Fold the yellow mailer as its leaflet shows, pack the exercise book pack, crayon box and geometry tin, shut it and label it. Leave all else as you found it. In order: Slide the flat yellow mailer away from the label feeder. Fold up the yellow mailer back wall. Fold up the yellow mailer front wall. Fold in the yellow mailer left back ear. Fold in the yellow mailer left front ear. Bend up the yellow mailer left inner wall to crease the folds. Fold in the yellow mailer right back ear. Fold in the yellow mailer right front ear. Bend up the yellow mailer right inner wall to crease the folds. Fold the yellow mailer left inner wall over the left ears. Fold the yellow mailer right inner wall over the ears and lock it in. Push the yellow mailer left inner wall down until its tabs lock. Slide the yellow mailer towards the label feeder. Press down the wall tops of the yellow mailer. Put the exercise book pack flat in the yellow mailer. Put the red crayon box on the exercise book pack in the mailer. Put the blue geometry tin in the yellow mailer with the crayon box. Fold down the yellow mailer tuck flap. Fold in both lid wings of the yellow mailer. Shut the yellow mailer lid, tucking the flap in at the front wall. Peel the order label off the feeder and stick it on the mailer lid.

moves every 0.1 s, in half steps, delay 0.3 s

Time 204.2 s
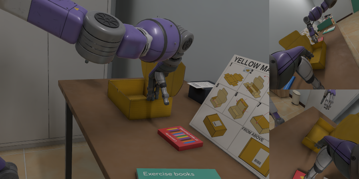C518 R527576472509597478464523590096t515488623i521606624m504606625r487609621e483520411 L465565550516598488423520561096t515512623i521394624m504394625r487393622e371506588

Ri500507496r500496501
hold
Ri500507496
Ri500506497m500506500r500501500
Rm500505500
hold
Ri501502498m500501499
Ri501501499m500500499
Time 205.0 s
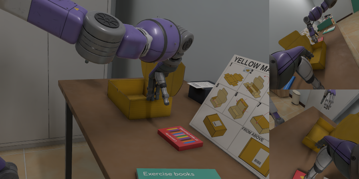C518 R527576472509597478464523590096t515488623i521610622m504609625r487605622e483520411 L466565550516598488423520561096t515512623i521394624m504394625r487393622e371506588

Ri501500499
Ri501500500m500499500
Ri501500499m500498500
Ri501499500m500497500
Ri501499500
Ri501499500
Ri501499500
hold
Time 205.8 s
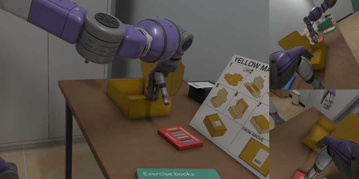C518 R526576473509597478464523590096t515488623i521610622m504607625r487606622e483520411 L466565550516598488423520561096t515512623i521394624m504394625r487393622e371506588

Ri502499500
hold
Ri502499500
Ri501498500
hold
Ri501498500
hold
hold
hold
hold
hold
Ri502498500
hold
hold
hold
hold
hold
hold
hold
hold
hold
hold
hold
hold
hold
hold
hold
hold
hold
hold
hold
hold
Ri501499500
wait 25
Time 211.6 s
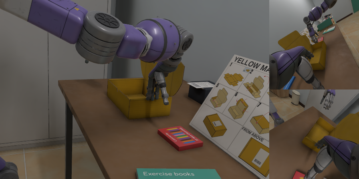C518 R526576473509597479464523590096t515488623i521608623m504607625r487606622e483520411 L466565550516598488423520561096t515512623i521394624m504394625r487393622e371506588

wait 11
R502490495
R504470498497498499500
R500466518511498503500i501501499
R493480535525500510500i499502499
R492490542534500514500
R493494544537500515500
R492494547538500517500
R492496542534500514500i500504499
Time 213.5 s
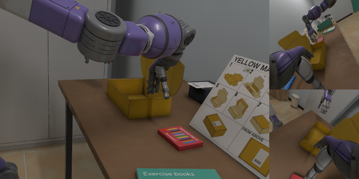C518 R526571476506599486463515592096t515488623i522603625m504607625r487606622e483520412 L466565550516598488423520561096t515512623i521394624m504394625r487393622e371506588

R496498527522500509500
hold
hold
hold
hold
